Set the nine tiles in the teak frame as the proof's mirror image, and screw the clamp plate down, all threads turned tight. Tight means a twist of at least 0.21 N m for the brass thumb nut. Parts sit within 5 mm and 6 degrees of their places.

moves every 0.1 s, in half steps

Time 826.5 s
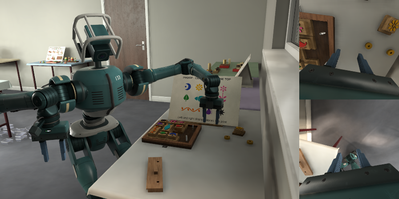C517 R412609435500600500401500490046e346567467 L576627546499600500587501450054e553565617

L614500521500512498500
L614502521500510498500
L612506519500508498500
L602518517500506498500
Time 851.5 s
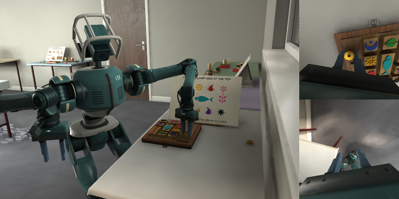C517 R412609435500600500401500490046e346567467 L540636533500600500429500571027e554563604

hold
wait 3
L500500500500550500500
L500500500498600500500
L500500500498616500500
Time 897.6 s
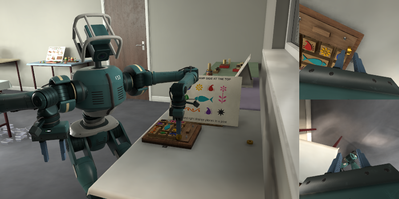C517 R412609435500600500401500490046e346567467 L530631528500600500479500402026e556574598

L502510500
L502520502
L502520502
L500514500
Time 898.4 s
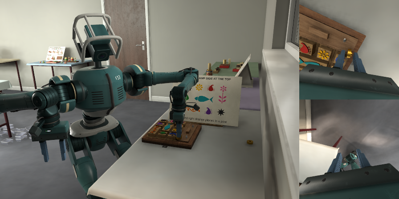C517 R412609435500600500401500490046e346567467 L530635528500600500478500402026e556576599

L500500500500500500474
hold
hold
hold
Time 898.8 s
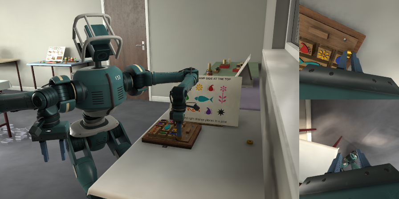C517 R412609435500600500401500490046e346567467 L530635528500600500478500402014e556575598

hold
hold
hold
hold
L500494500
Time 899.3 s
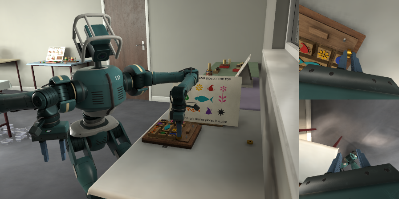C517 R412609435500600500401500490046e346567467 L530635528500600500478500402012e556575599

L500488500
L500480500
L500472500500498500500
L500472496500492500500
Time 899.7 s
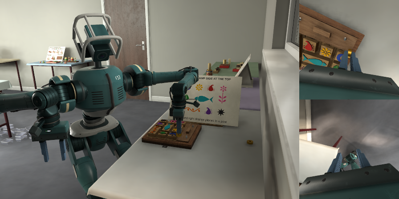C517 R412609435500600500401500490046e346567467 L530630528500600500480500402009e556574599

L500476490502484500500
L500486486504474500500
L500496484508468500500
L500500484512464500500
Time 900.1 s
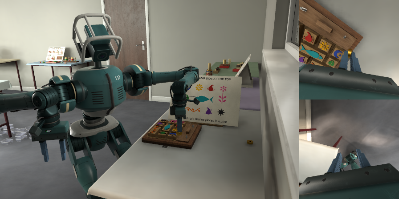C517 R412609435500600500401500490046e346567467 L530628525500600504500504400009e555573594

L498500482518458502500e494490454
L496500482524454504500e491492442
L496498480528452506500e489496440
L496498480532448510500e487498442
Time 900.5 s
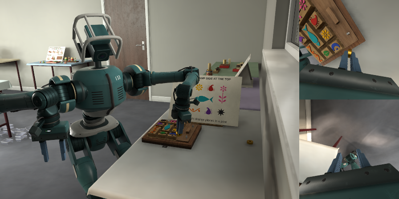C517 R412609435500600500401500490046e346567467 L530628521491597522535524409009e554571583

L494498478532446514500
L490498476532446518500
L490500474530446522500
L490508472528446526500
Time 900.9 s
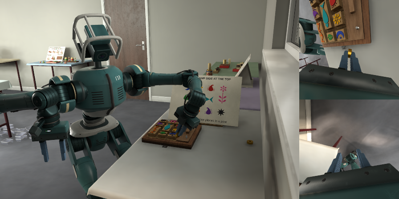C517 R412609435500600500401500490046e346567467 L528628515464587535561550439009e550574572

L490516472524446528500
L490526470520446526500
L490530468514448526500
L492534470510454524500
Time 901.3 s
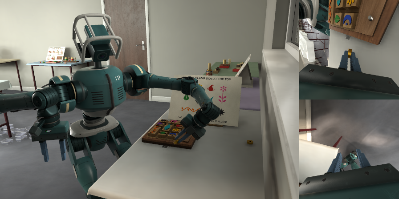C517 R412609435500600500401500490046e346567467 L526633509435571526566570474009e549582568

L494536472508456520500
L496534472504460514500
L498530476500466508500
L498522480500472504500
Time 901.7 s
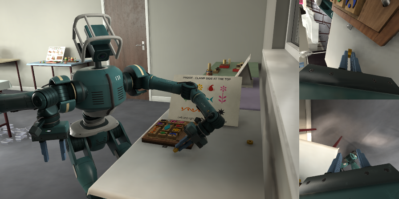C517 R412609435500600500401500490046e346567467 L525641503424564508564577494009e549589570

L500514486500478500500
L500506492
hold
L500500500500500500500
L500500500
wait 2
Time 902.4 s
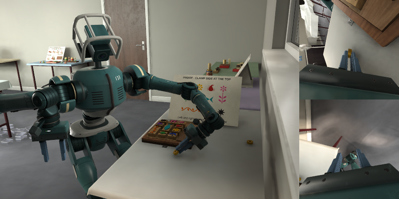C517 R412609435500600500401500490046e346567467 L525642502424564502564576499009e549590572

L500504500
L500508500
L500508500
L500506500
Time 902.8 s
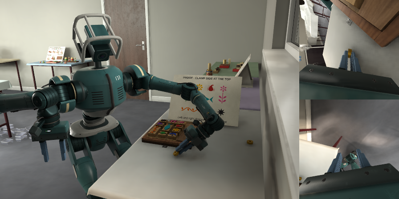C517 R412609435500600500401500490046e346567467 L525643502424564502564576499009e549591571

L500504500
L500502500500500500512
hold
hold
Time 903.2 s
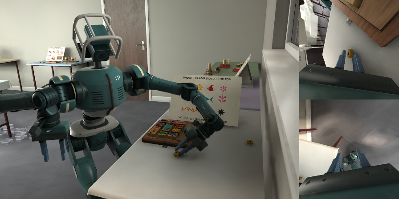C517 R412609435500600500401500490046e346567467 L525644502424564502564576499021e549591571

hold
hold
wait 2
L504498500
L506494500
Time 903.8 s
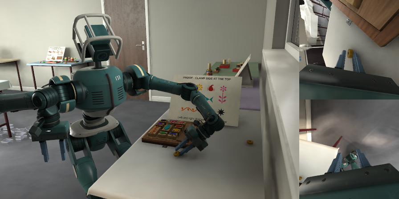C517 R412609435500600500401500490046e346567467 L525644502424564502564576499021e549591571

L510490500
L514488500
L518482498
L520478498500496498500
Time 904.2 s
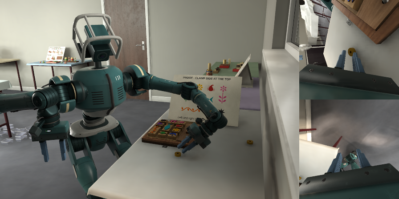C517 R412609435500600500401500490046e346567467 L529640501424565502565576499021e549590571

L510482496502480488500
L500488494502462474521e525462560
L494492492508446460500
L492494492514436454500
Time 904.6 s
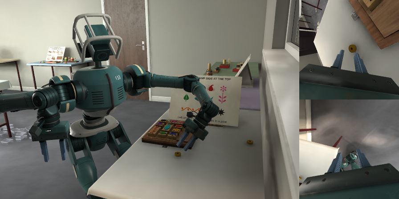C517 R412609435500600500401500490046e346567467 L529638500443581484577559525037e553582581

L492494494520432454500e506428528
L492494498526430456500
L492496502532430458500
L492496506536430462500
